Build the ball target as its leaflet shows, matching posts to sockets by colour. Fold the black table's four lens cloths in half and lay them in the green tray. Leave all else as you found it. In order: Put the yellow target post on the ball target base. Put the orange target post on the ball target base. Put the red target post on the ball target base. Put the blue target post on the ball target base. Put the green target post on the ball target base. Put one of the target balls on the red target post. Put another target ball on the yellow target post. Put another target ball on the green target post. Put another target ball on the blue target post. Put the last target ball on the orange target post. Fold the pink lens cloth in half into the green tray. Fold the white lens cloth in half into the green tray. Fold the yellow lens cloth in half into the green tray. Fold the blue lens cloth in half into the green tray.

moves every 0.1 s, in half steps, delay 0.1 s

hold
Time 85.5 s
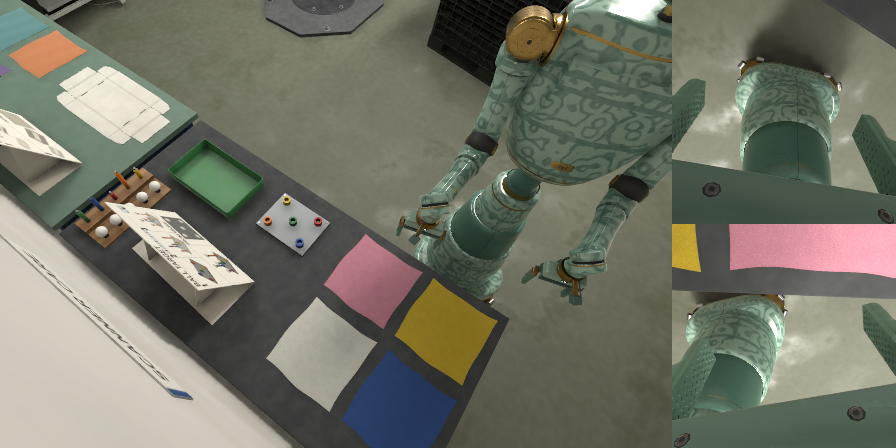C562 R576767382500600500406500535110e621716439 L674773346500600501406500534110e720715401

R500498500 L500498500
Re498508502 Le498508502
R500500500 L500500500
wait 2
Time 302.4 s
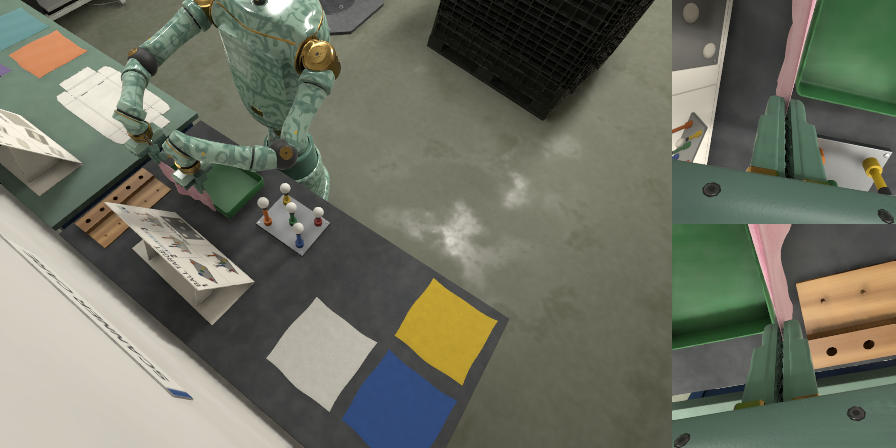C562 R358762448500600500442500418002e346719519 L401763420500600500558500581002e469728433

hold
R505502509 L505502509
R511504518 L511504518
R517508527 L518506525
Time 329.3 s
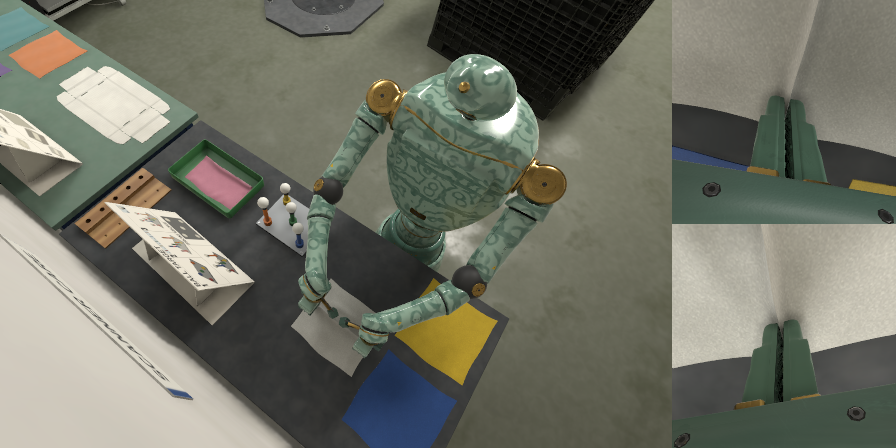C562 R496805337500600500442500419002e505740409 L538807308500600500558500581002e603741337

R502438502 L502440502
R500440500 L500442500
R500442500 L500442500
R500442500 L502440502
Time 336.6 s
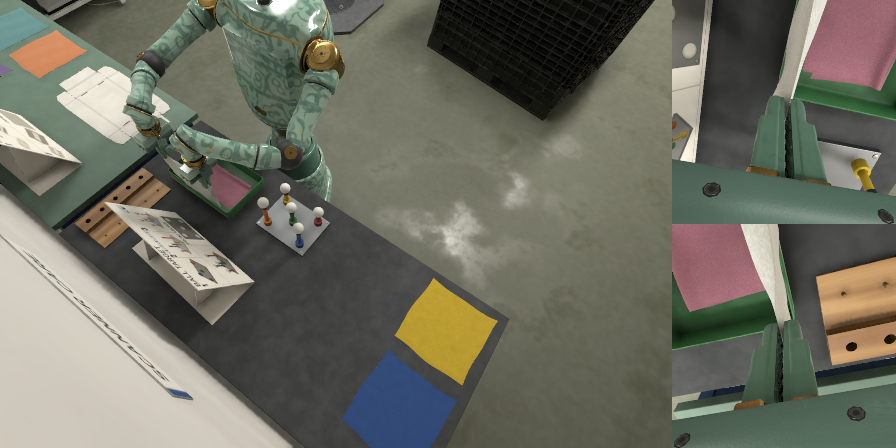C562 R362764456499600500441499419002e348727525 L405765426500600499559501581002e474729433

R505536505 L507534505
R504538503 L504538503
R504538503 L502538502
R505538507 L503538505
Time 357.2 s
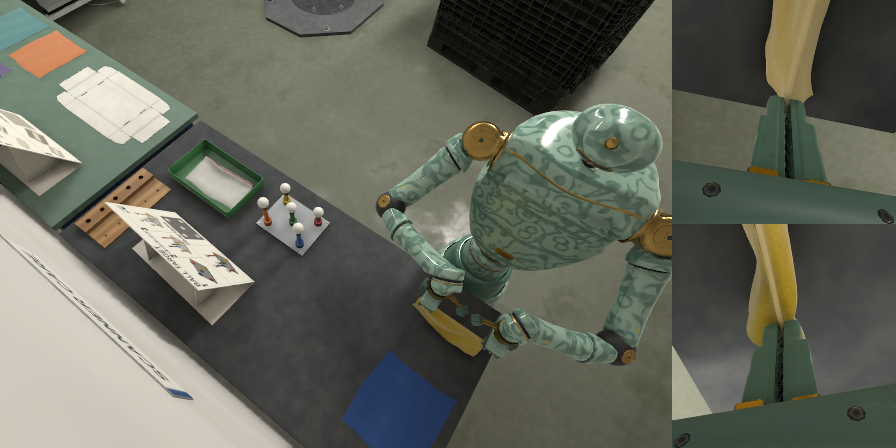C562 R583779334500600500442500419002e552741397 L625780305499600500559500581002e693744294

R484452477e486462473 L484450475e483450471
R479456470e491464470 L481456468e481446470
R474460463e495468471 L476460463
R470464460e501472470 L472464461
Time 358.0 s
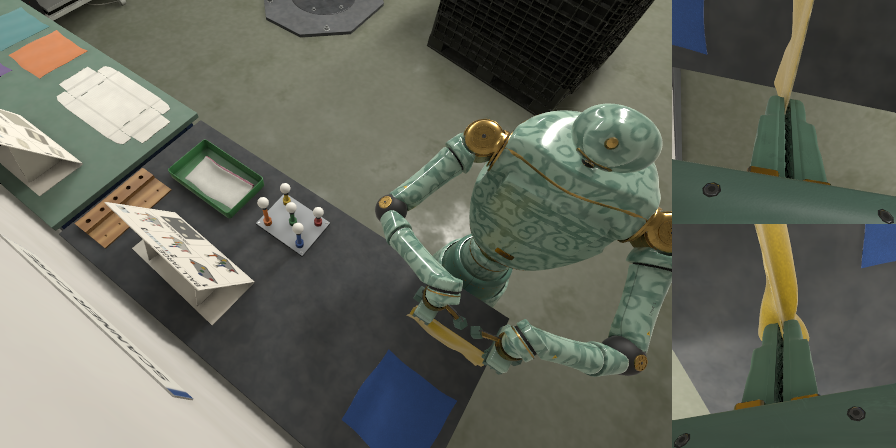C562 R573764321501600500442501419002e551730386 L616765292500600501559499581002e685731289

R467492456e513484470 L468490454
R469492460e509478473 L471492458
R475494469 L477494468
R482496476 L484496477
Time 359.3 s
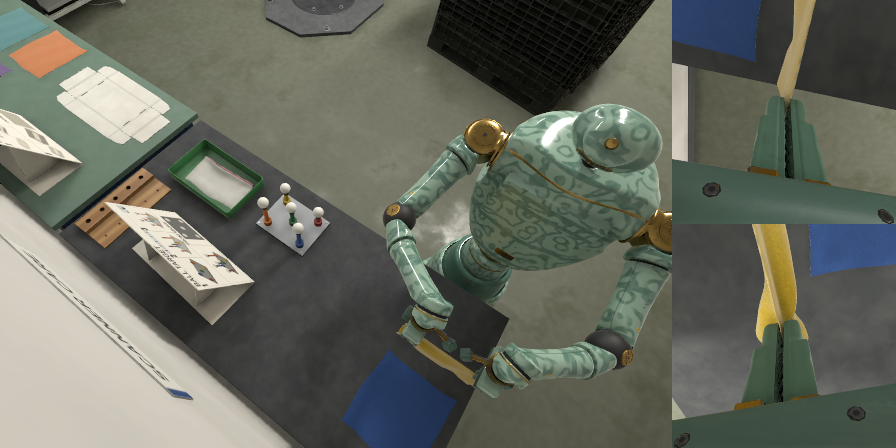C562 R564761308500600500442500419002e555726377 L607762279500600500559500581002e675727292

hold
hold
R502498500
hold
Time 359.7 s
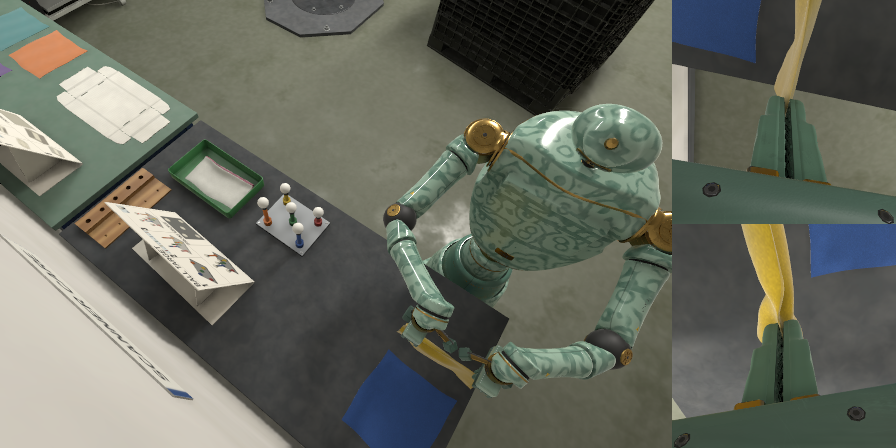C562 R565761308500600500442500419002e555725377 L606763279500600500559500581002e675727292

hold
hold
hold
L502498502
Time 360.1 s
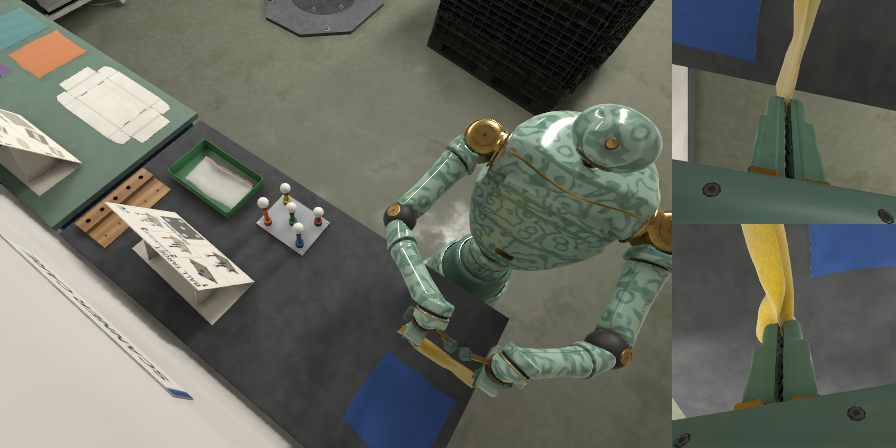C562 R565761308500600500442500419002e555725377 L606763279500600500559500581002e675727292

hold
hold
hold
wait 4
B500497500
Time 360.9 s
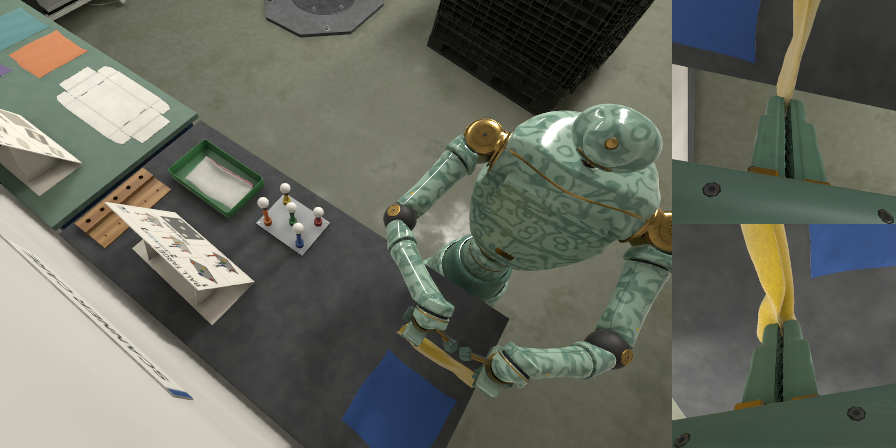C562 R565761308500600500442500419002e555725377 L606762280500600500559500581002e675727292

B500493500
B500489500
B500485500
B500481500
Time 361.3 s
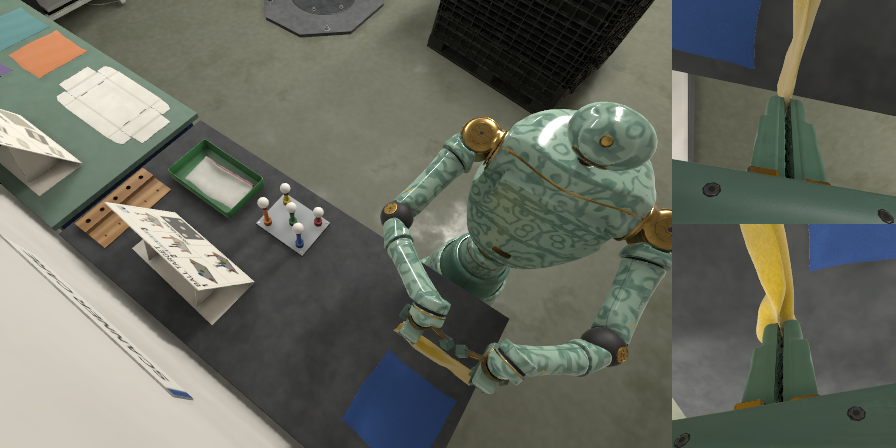C562 R562761310500600500442500419002e553725378 L604762282500600500559500581002e673727293

B500477500
B500474500
B501470500
B501466500
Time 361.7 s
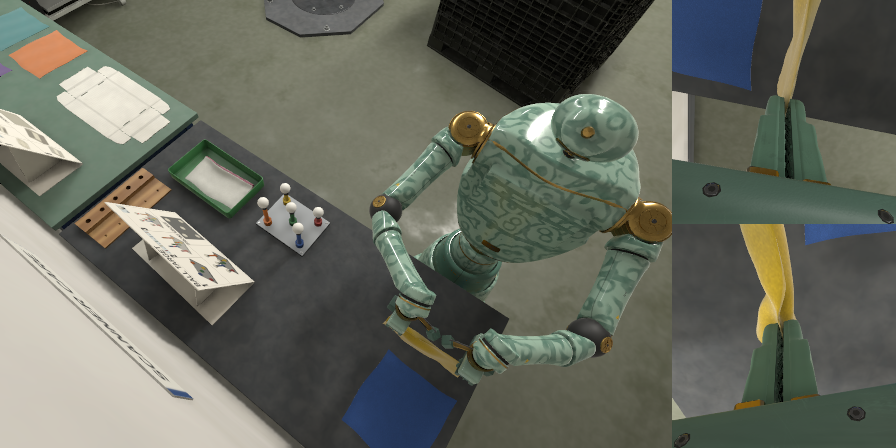C562 R554761315500600500442500419002e546725384 L595762287500600500559500581002e665727298

B500463500
B500460499
B500457499
B500454500
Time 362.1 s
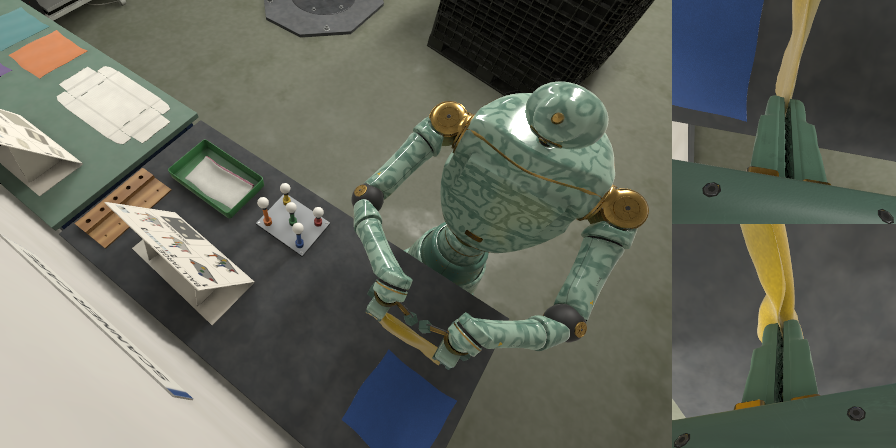C562 R539761326500600500441500419002e529725395 L580762298500600500559500581002e649727310

B501451500
B501448500
B500446500
B500443500
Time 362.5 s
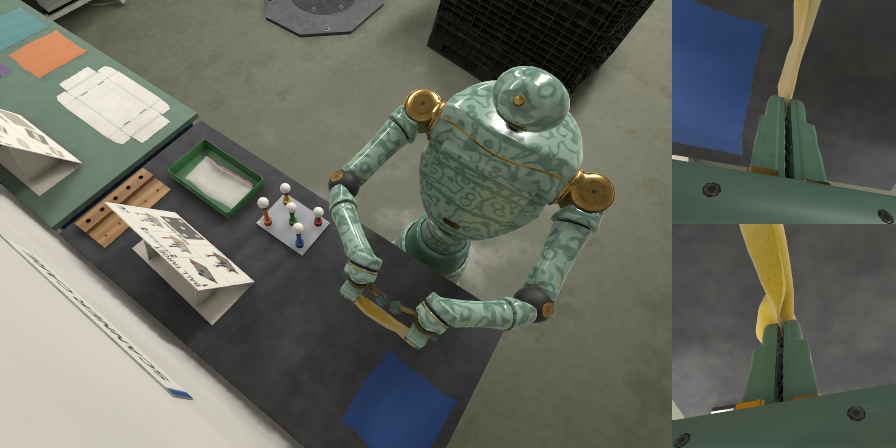C562 R521761338500600500441500419002e511725407 L562763310500600500559500581002e631727322

B501441500
B501439500
B500438499
B500436499
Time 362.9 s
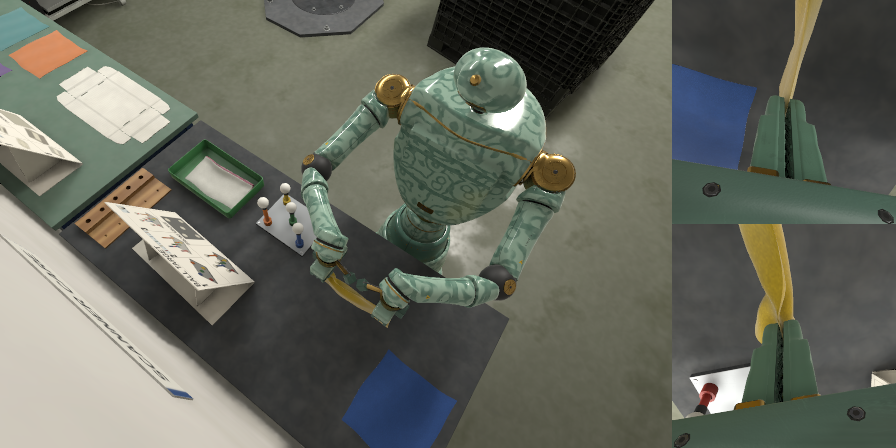C562 R500761353500600500441500419002e490725422 L541763324500600500559500581002e610727336

B501435500
B501434500
B500433500
B500432500
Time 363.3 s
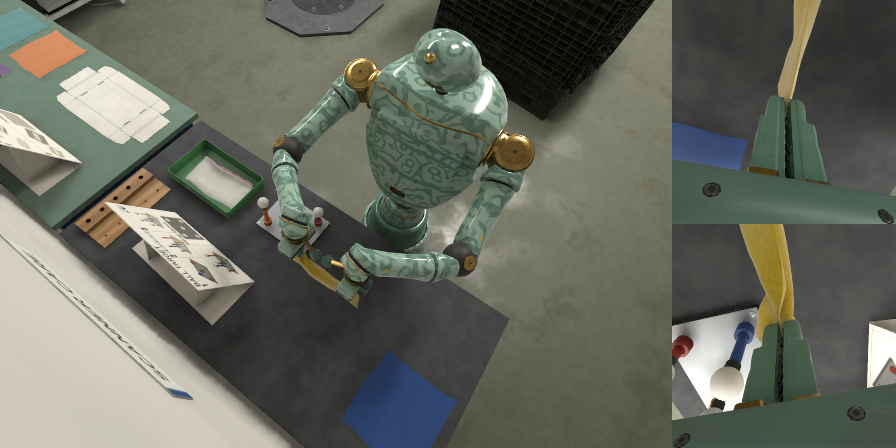C562 R477761368500600500441500419002e468725438 L518763340500600500559500581002e587727352

B501431500
B501431499
B500431499
B500431500
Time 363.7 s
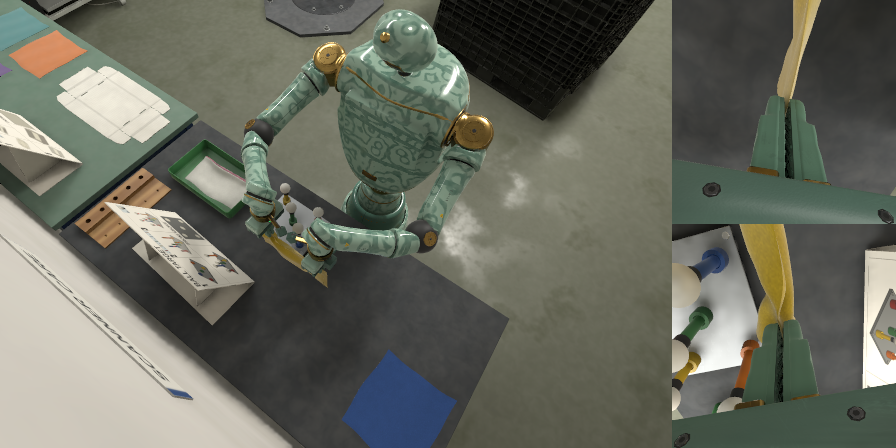C562 R453761385500600500441500419002e444725454 L494763357500600500559500581002e563727369

B501432500
B501433500
B500434500
B500435500
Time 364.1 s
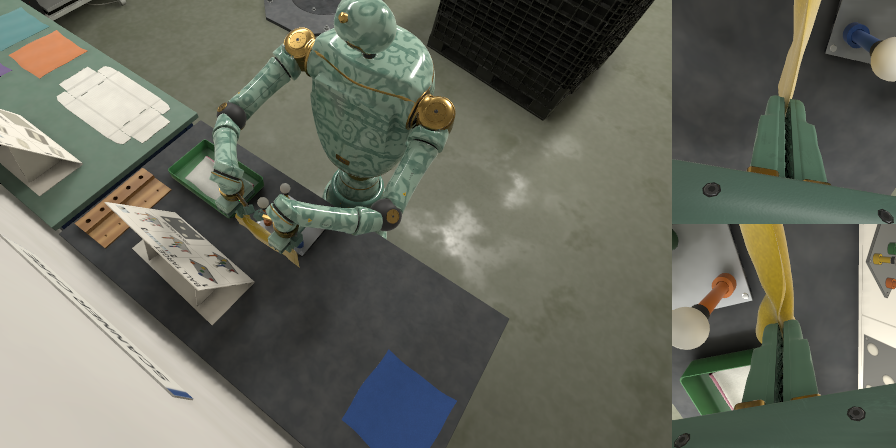C562 R430761401500600500441500419002e421725471 L471763373500600500559500581002e540727385

B501436499
B501437499
B500439500
B500441500
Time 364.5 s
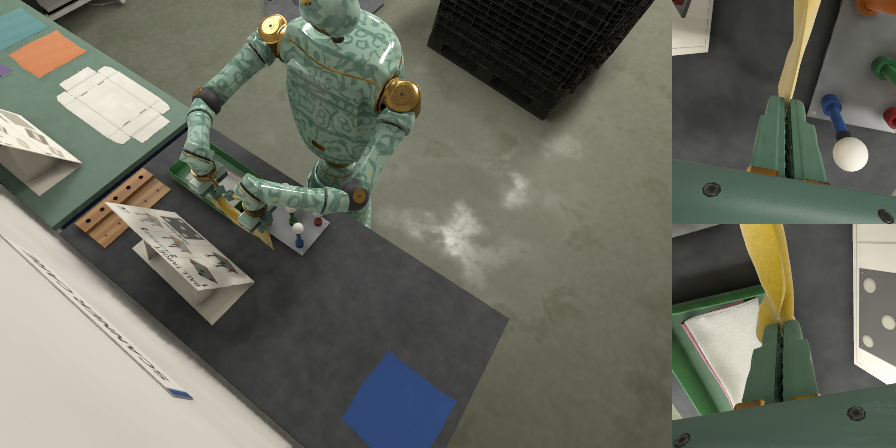C562 R408761417500600500441500419002e399725486 L449763388500600500559500581002e518727400

B501443500
B501446500
B500449500
B500451499
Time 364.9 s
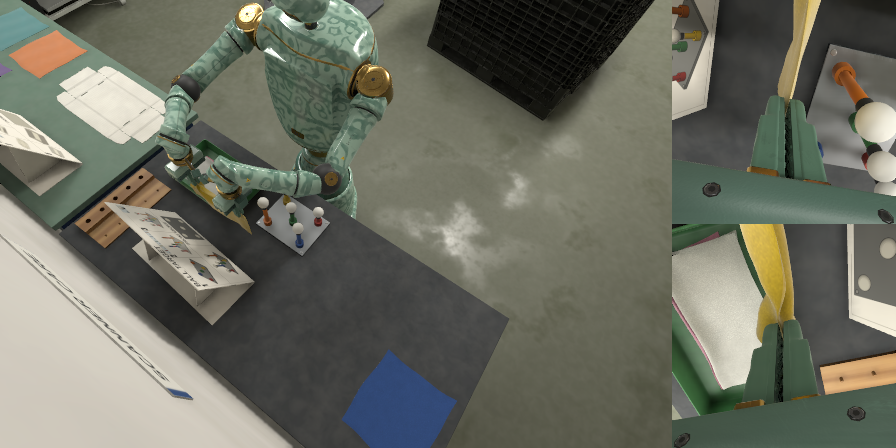C562 R389761430500600500441500419002e380725499 L430763401500600500559500581002e499727413

B500453499
B500457500
B501460500
B501463500
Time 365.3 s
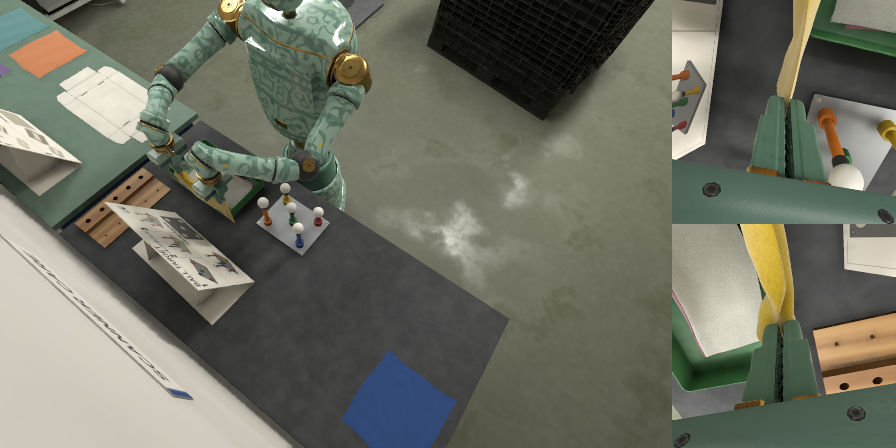C562 R375761440500600500441500419002e368725507 L417762411500600500559500581002e487727421

B500466500
B500470500
B500474500
B500478500
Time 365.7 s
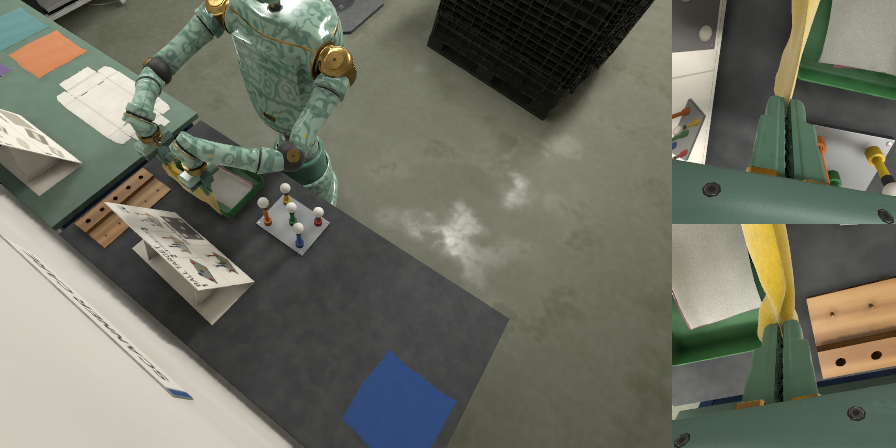C562 R363761448500600500441500419002e354725517 L404762420500600500559500581002e473727431

B500481500
B500485500
B500489500
B500492500
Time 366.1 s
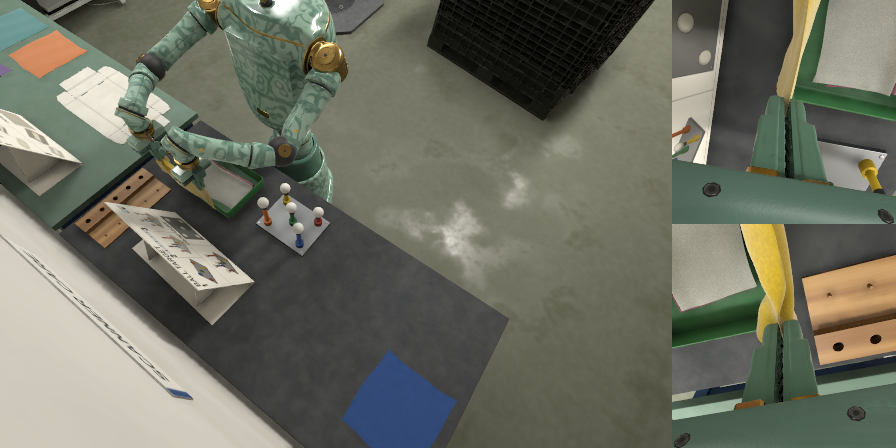C562 R358761452500600500441500419002e349725521 L399762423500600500559500581002e468727435

hold
hold
R502498500
hold
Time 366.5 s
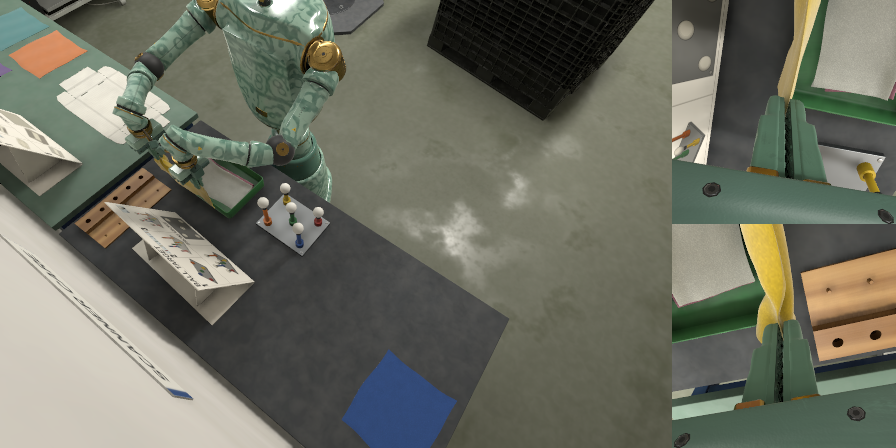C562 R357761452500600500441500419002e348725522 L398762424500600500559500581002e467727435

hold
hold
hold
hold
hold
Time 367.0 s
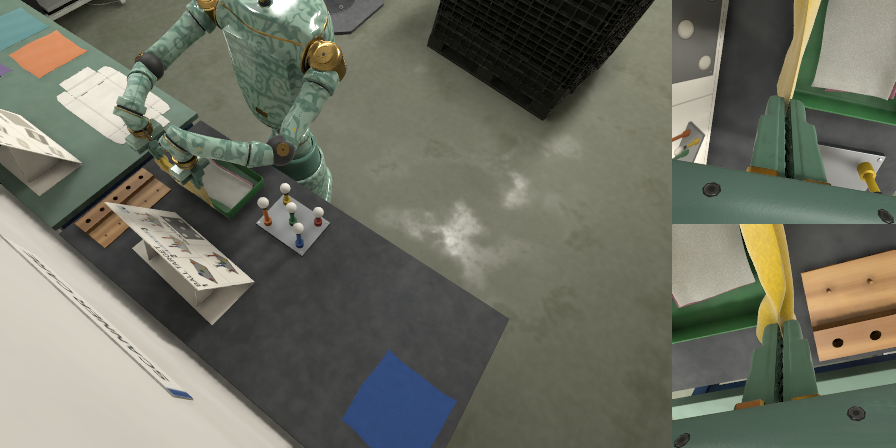C562 R357761452500600500441500419002e348725522 L398762424500600500559500581002e467727435

hold
R509500506 L509500506
R518504511 L518502511
R526506515 L528506515500498500500
R529510517500498500500 L529508517
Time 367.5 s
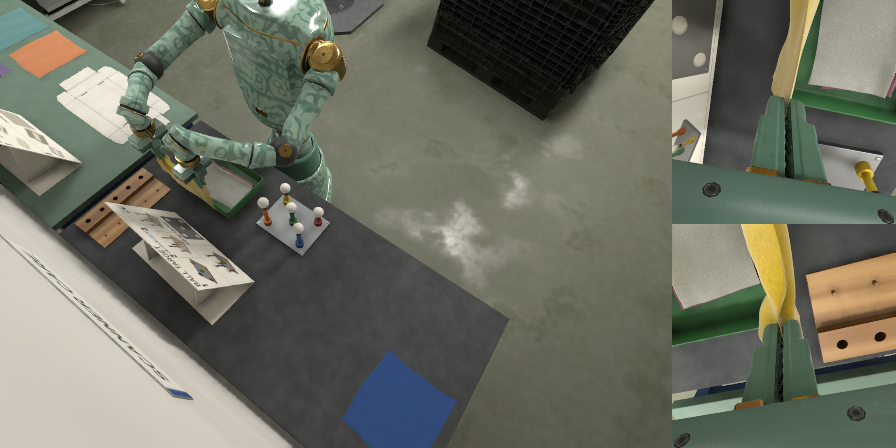C562 R360762454500600500441500419002e347726523 L402763426500600500559500581002e471728434

R524518514 L524516516
R516524511 L516524511
R509532508 L509532506
R505536505 L506536503
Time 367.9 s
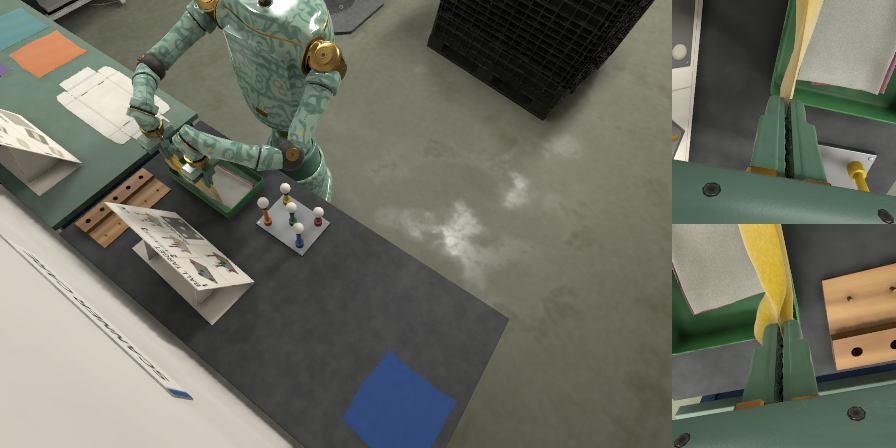C562 R364767456500600500442500419002e348730525 L405768428500600500559500581002e475732434

R504538503 L504538503
R503538505 L503538505e503532519
R505536507 L505538507
R508534512e510530514 L508536512
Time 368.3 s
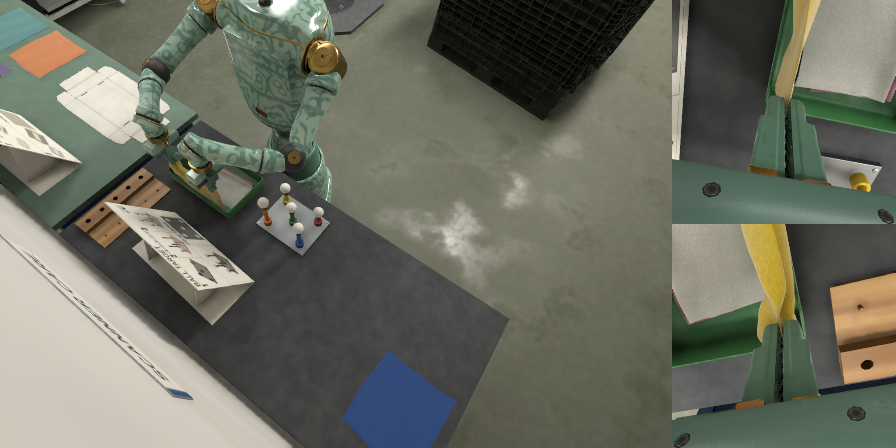C562 R364774457500600500442500419002e349734526 L406775429500600501559500581002e475736436

R513526519e505528517 L513528519
R518520525 L516522523
R519516528 L519518528
R521518530 L521518530
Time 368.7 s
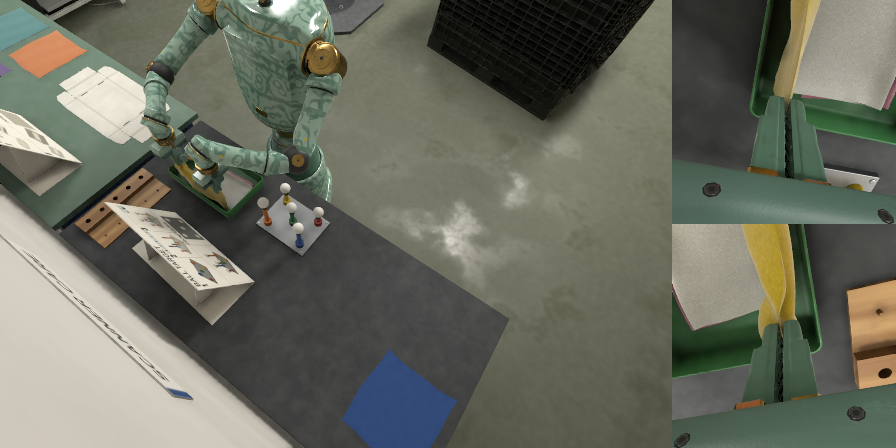C562 R367780461500600500442500419002e350739529 L409781432500600500559500581002e478741438

R521520528 L519518528
R519522528 L520522526500500500500
R518522525496500501500 L518522525495500503500
R518522524491500506500 L518524525491500506500
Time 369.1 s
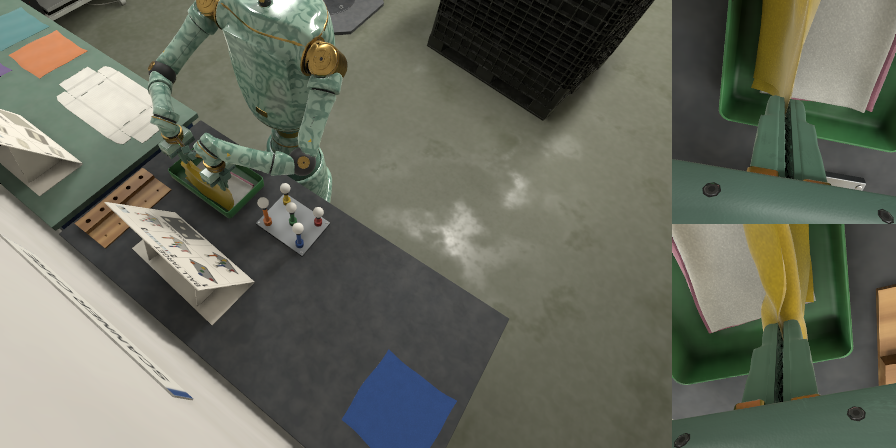C562 R372785467499600499442499419002e350744535 L413786439499600499559502581002e484746440

R516524523486500510500 L516524523488500508500
R517524521486500510500 L515524521486500510500e532534526
R515526521484500511500 L515526519484500511500
R515526521481500513500 L515526519481500513500
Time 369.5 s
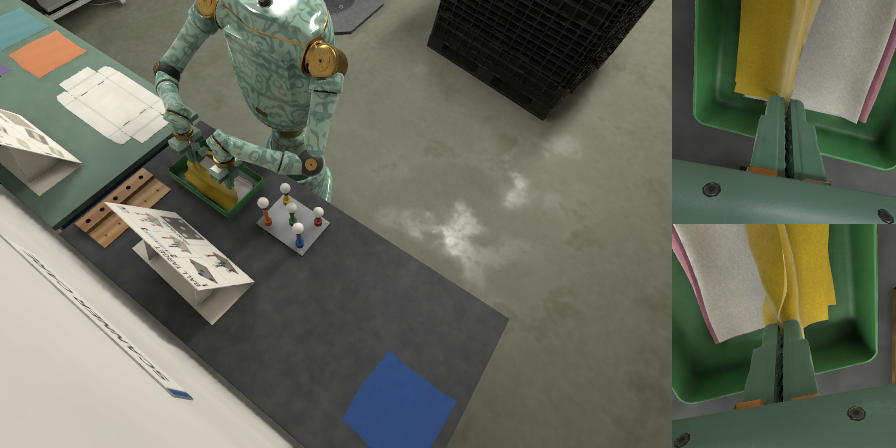C562 R375790471492599489442486420002e351749543 L416791443492599489558514580002e491753445

R515526519479500515500 L515526519479500515500
R513526519479500515500e515532543 L513526519479500515500
R513526519479500515500e517530544 L511526518479500515500
R513526517479500515500 L511526518479500515500
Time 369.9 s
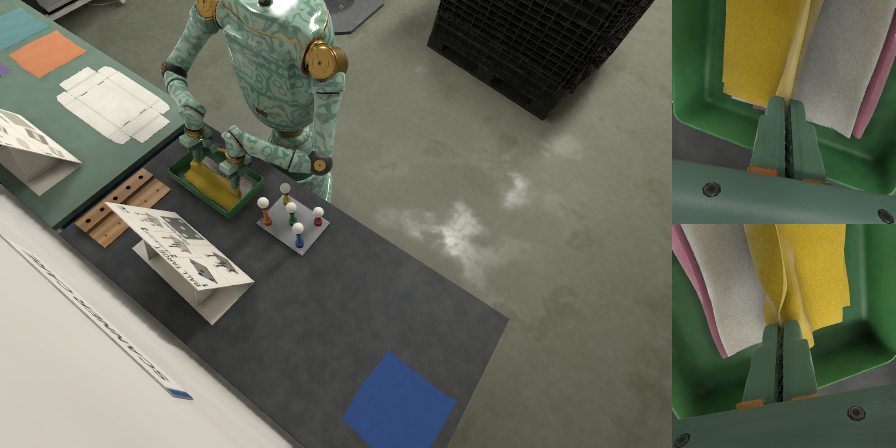C562 R377795475483596476444471423002e353754550 L419796446483596476556529578002e497757448

R512522514481500513500 L511524516481500515500
R512520514484498511500 L512522514483500513500
R508516512486500510500 L508516512486500510500
R505514509489500506500 L505512507491500506500
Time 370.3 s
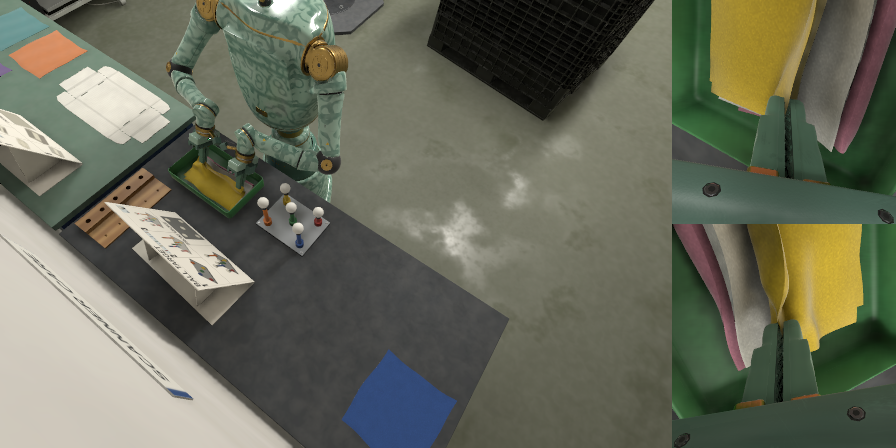C562 R380800478473589463448455428002e356758559 L421802450474589463552545572002e505761453

L503506505495500503500
R502502500498500502500 L502502502498502502500
hold
hold
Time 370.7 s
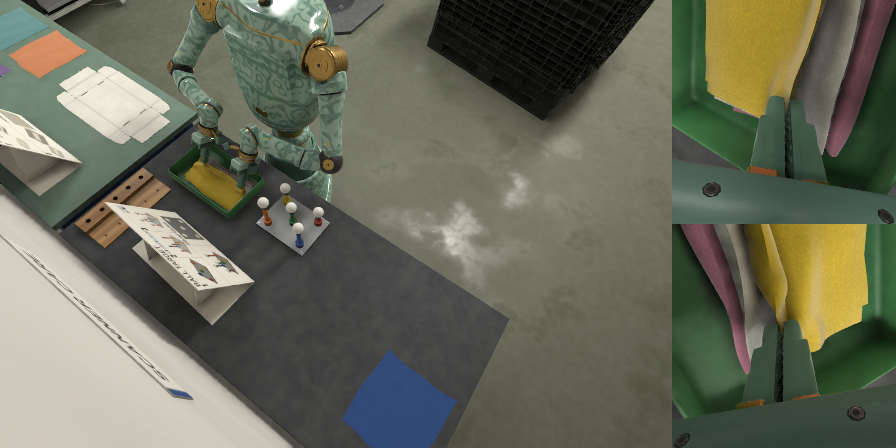C562 R380802478472588461449452429002e356759560 L422803450472588461552548571002e506761453

R503498505 L501498504
R505498509 L505498507
R506498511 L508498510
R506498509500500500526 L508500510500498500526
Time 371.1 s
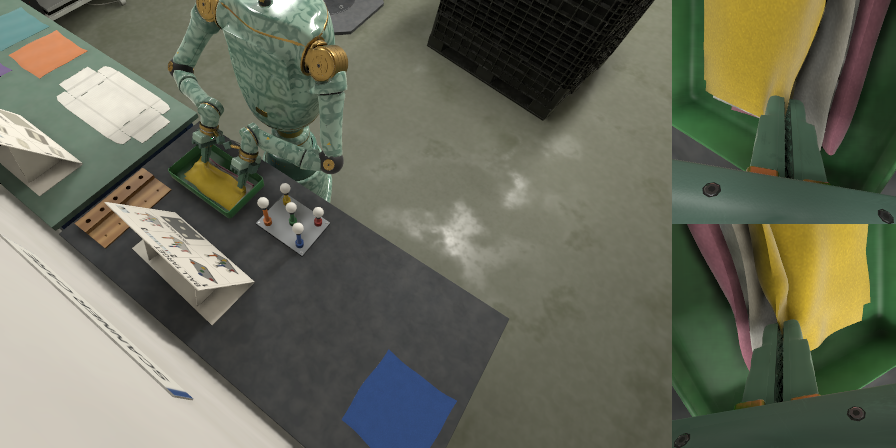C562 R381801480472588461449452429002e356759561 L422802452472588461552548571002e507761454

L505500507
R502500502
hold
R502498502
R505492507 L503492505
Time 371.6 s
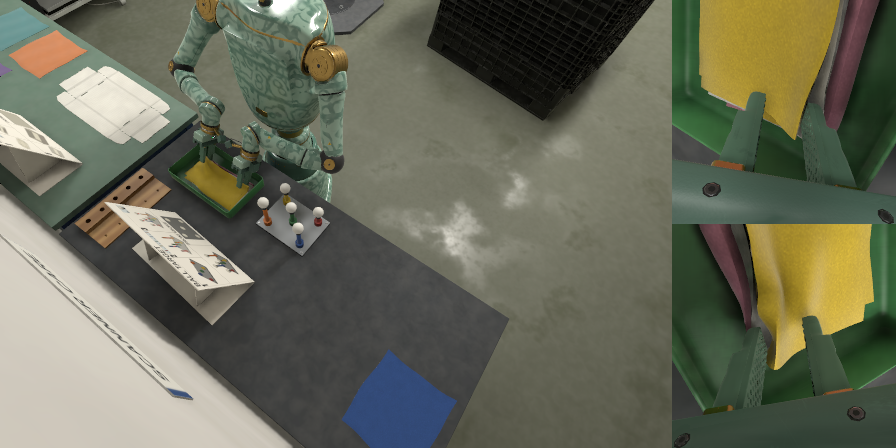C562 R381801480472588461449452429028e356759562 L423802452472588461551548571028e507762454

R506484511 L508484512
R508478514 L511478516
R512472514 L511472516
R513464517 L513464517
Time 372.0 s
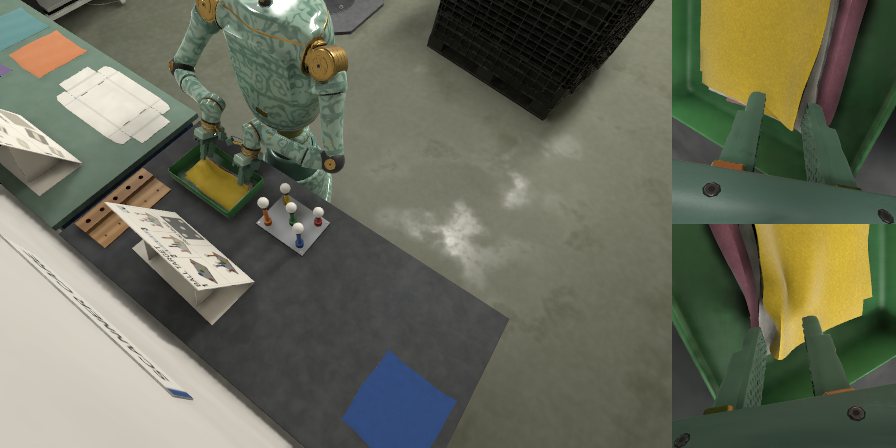C562 R383798483472588461449452429028e357760563 L425799455472588461551548571028e508763456

R513456519502500500503 L513458519500500500503
R510460512507500495500 L508460514507500495500
R503466505514500490505 L503464505514500488503
R498462498523500486500 L500462500523498484500e457504503
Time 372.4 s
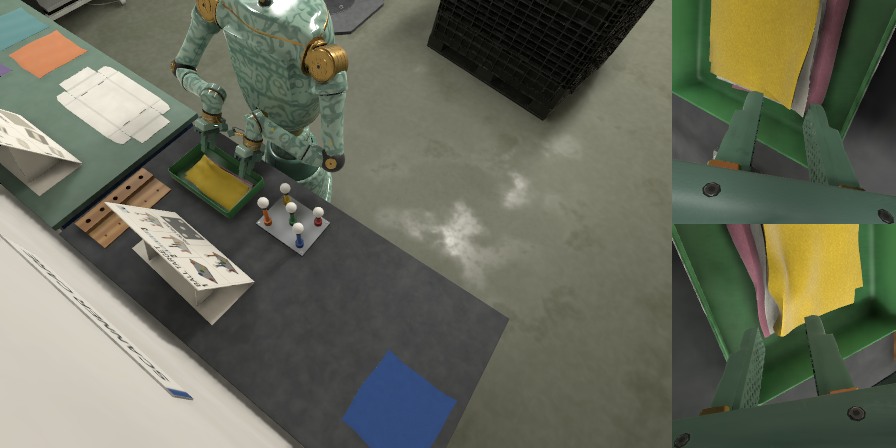C562 R385790486475590464448456427035e358761561 L427791458474590464552544573034e506764458

R498456498527500483503e480474442 L500456500528498481504e447486476
R499450496530500481500e453444431 L496448497528500479500e445448429
R493446495530500481505e435418430 L492444490528500479505e450406394
R483440483525500484500e433402431 L484436475524500480500e453382384
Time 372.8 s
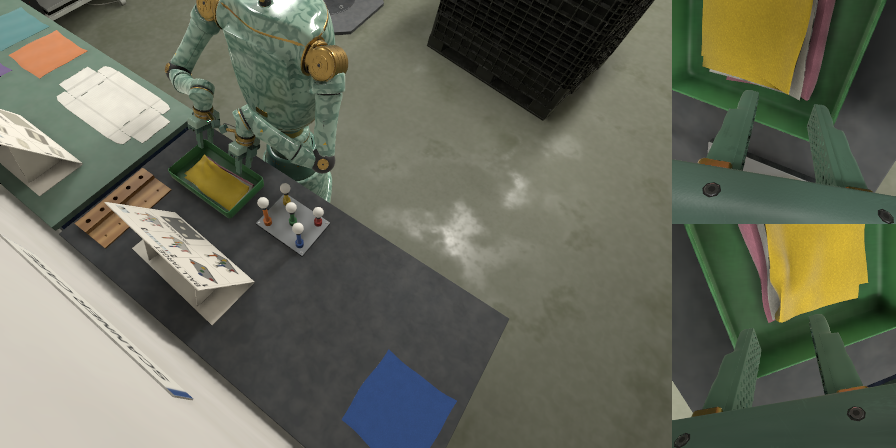C562 R385780485487597481444477421043e350751548 L426781457486597482557523579043e495755446

R475434469523500486505e446402438 L478428462521500485504e459376401
R472432463519500487500 L473428459516498489500e464384427
R472434461514502488500 L471432458514498490500e468404452
R477448470510502492500e484438467 L476446465512498492500
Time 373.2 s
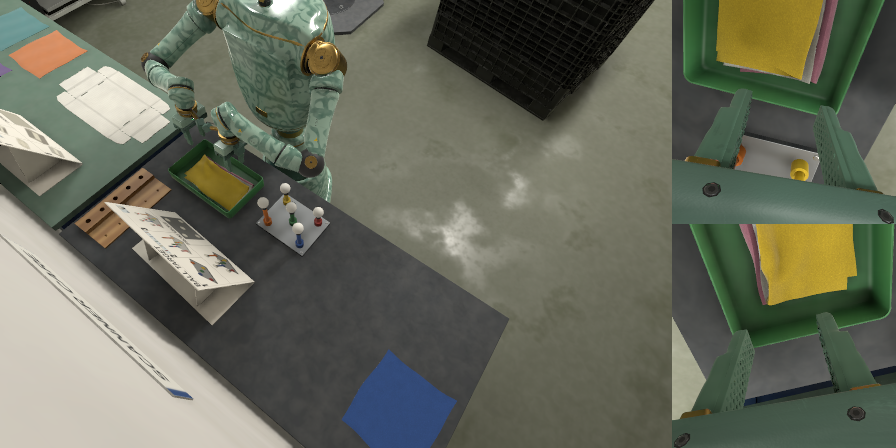C562 R381769480496600494442493419048e343737539 L422769451496600494558508581047e489736432

R482462476507500495500e486446477 L482460475509500495500
R490480488e490468488 L492480486
L499492496502500500503
hold
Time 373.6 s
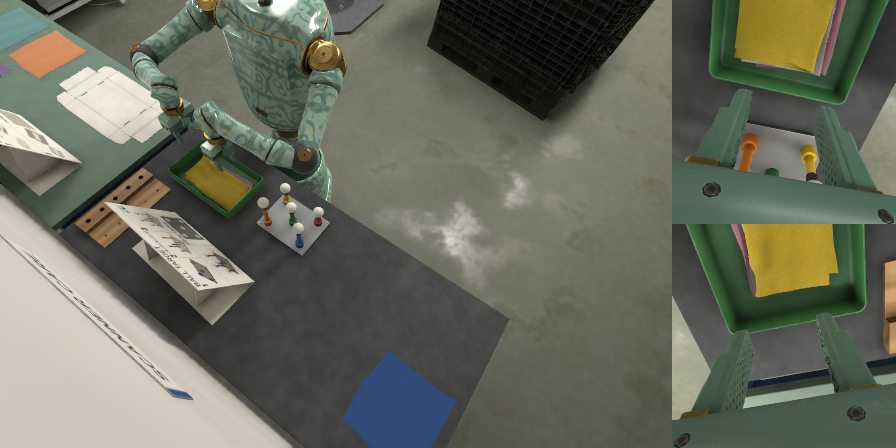C562 R377760475500600500442500418048e340726533 L418761445500600500558500581047e485727428

hold
hold
hold
B500501500
B500504500
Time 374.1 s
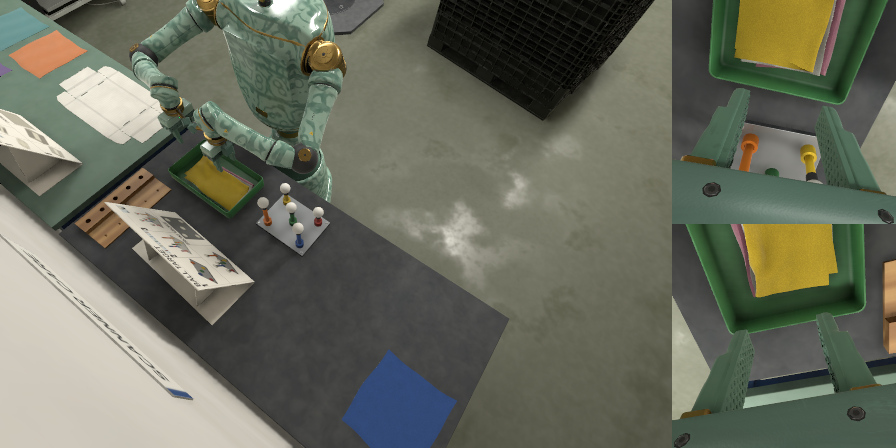C562 R377760475500600500442500418048e340726533 L418760445500600500558500581050e485727428

B500508500
B500512500
B501517499
B501522499
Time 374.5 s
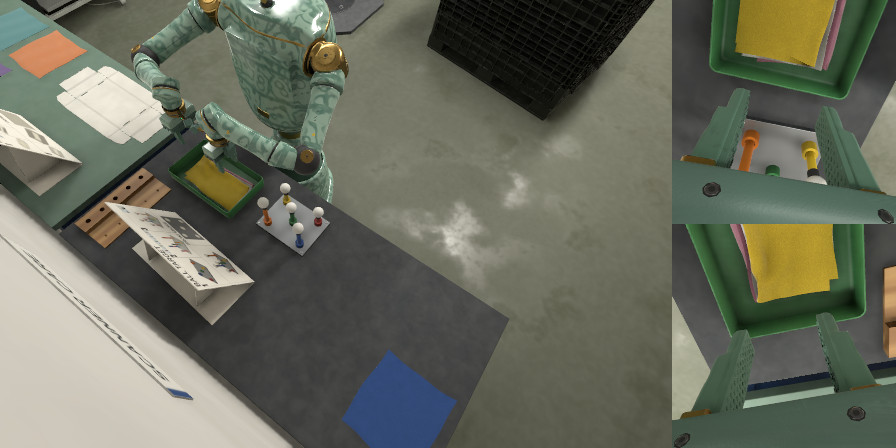C562 R380760473500600500442500419048e343726532 L420760444500600500558500581050e488727426

B501526499
B501530500
B501534499
B501538499
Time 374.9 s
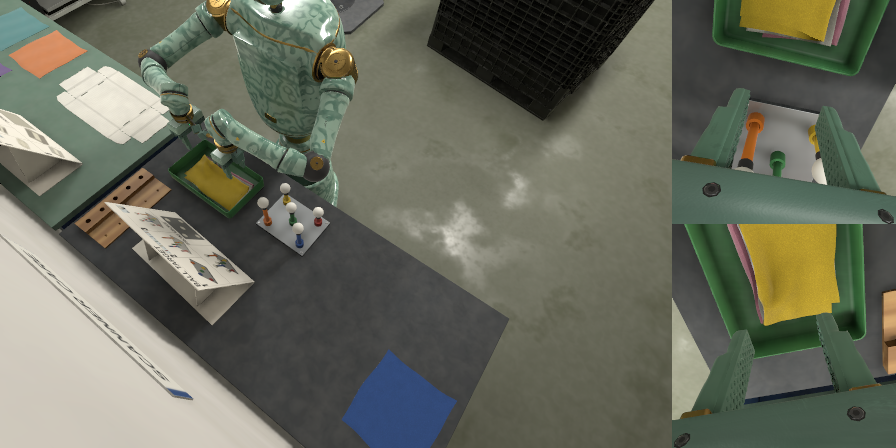C562 R389760466500600500442500419048e354726523 L430760436500600500558500581050e498727418

B501542499
B501546499
B501549499
B501552499
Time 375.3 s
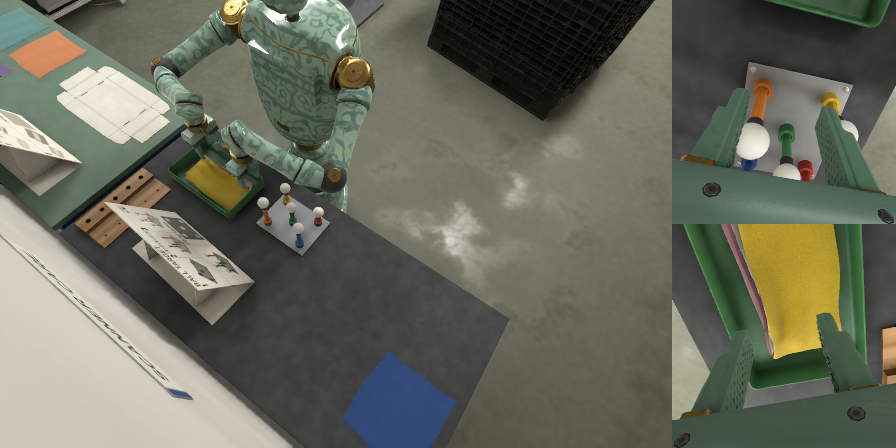C562 R403760455500600500442500419048e369726512 L444760425500600500559500581050e513727406

B502555498
B502557498
L500500500 B502560499
B501562499
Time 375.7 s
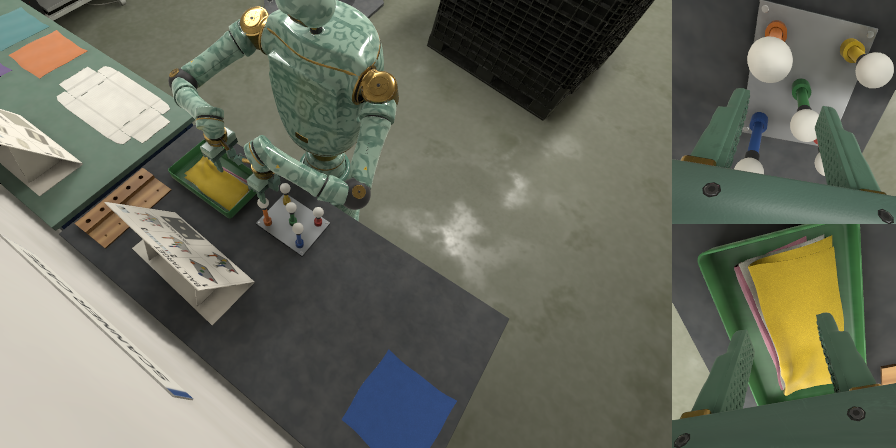C562 R422760441500600500441500419048e388726498 L462760411500600500559500581050e532727392

B502564498
B502565498
B502566498
B502567498
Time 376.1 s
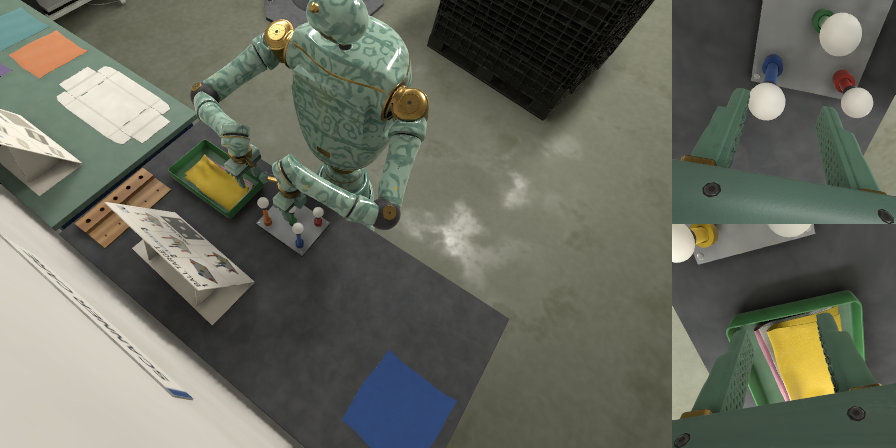C562 R443760425500600500441500419048e409726482 L483761395500600500559500581050e552727375

B502569498
B502569499
B502568499
B502568498
